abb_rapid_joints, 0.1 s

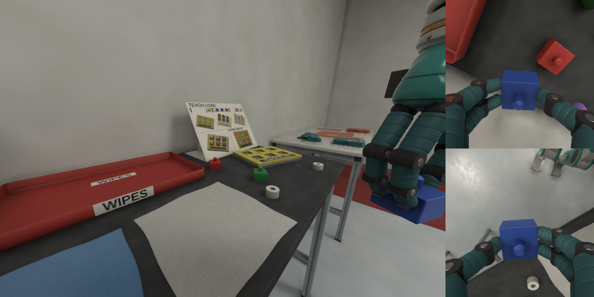R joints 111 74 -98 123 -76 72 138, 379 -200 146, 1 1 -100, -32 95 1, 38, tips 0 -28 145, 12 27 147, -12 27 146. L joints 92 98 -109 72 -75 65 158, 405 674 97, 5 17 -98, -98 20 -2, 38, tips 0 27 145, 12 -28 146, -12 -28 146. Torso joints 481. Base. Head 5 15. Camera 201 8 235, 96 8 -26, 9 -100 0
T_ROB_R: MoveAbsJ [111.3,73.6,-98.1,122.5,-75.8,72.1,138.4], vmax, fine, tool0;
T_ROB_R: g_MoveTo 38.3;
T_ROB_R: Set_thumb [0.0,-28.5,145.0];
T_ROB_R: Set_index [11.5,26.8,146.5];
T_ROB_R: Set_middle [-11.5,27.1,146.3];
T_ROB_L: MoveAbsJ [92.4,97.5,-108.6,71.5,-74.7,65.0,158.0], vmax, fine, tool0;
T_ROB_L: g_MoveTo 38.3;
T_ROB_L: Set_thumb [0.0,27.3,145.2];
T_ROB_L: Set_index [11.5,-28.0,146.4];
T_ROB_L: Set_middle [-11.5,-28.1,146.4];
Set_torso [481.2];
Set_base [0.0,0.0,0.0];
Set_head [5.0,15.0];

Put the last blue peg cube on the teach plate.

T_ROB_R: g_MoveTo 23.4;
T_ROB_R: Set_thumb [0.0,-8.6,138.6];
T_ROB_R: Set_index [11.5,11.3,142.1];
T_ROB_R: Set_middle [-11.5,12.7,142.6];
T_ROB_L: MoveAbsJ [95.4,100.6,-107.1,79.1,-78.3,67.7,159.1], vmax, fine, tool0;
T_ROB_L: g_MoveTo 23.3;
T_ROB_L: Set_thumb [0.0,7.8,138.4];
T_ROB_L: Set_index [11.5,-12.0,142.4];
T_ROB_L: Set_middle [-11.5,-12.1,142.4];
Set_base [-0.1,0.1,0.0];
